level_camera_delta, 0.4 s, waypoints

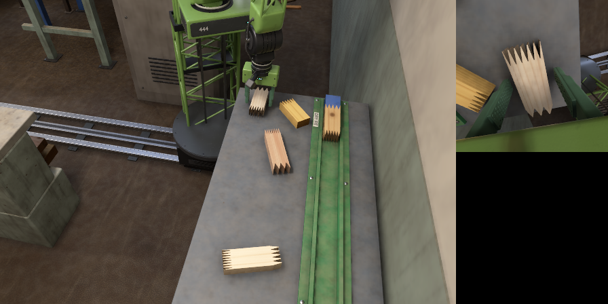R 98 771 922, 0 100 0, -97 0 23, 70. Base. Camera 793, -1 74 67, 100 1 0

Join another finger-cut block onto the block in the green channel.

R500502500500501500463 B500500500
